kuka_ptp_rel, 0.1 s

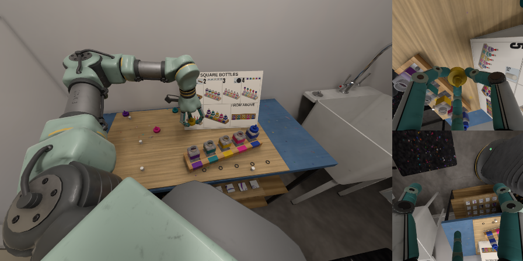R joints -7 112 22 117 -101 113 87, 334 -420 279, 0 0 -100, 0 100 0, 142, tips 0 -82 147, 71 41 147, -71 41 147. L joints 104 59 -103 115 -119 99 76, 458 300 142, 10 -1 -99, 63 78 6, 32, tips 0 24 146, 21 -13 146, -20 -12 145. Torso joints 343. Base. Head 32 47. Camera 92 42 558, 57 37 -73, 54 -84 0

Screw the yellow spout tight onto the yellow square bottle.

L: PTP_REL {A1 -0.50, A2 -3.57, A3 1.73, A4 0.53, A5 -0.64, A6 0.92, A7 7.16}
L: GRIP(17.6)
